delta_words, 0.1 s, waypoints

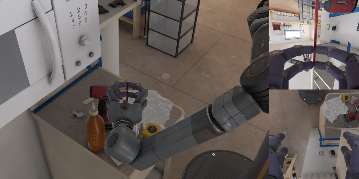R 115 490 1348, 0 100 0, -59 0 -80, 151, tips 22 -87 176, 22 87 176, -22 87 176, -22 -87 176. L -8 737 809, 5 4 100, -100 0 5, 0, tips 22 11 156, 22 -9 154, -22 -10 155, -22 10 156. Camera 1105, 1 68 73, 100 -2 0

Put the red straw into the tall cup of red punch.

R left 1 down 1 away 1 L down 52 tipaway 2 close 1t500498499i500504498m500504498r500494497
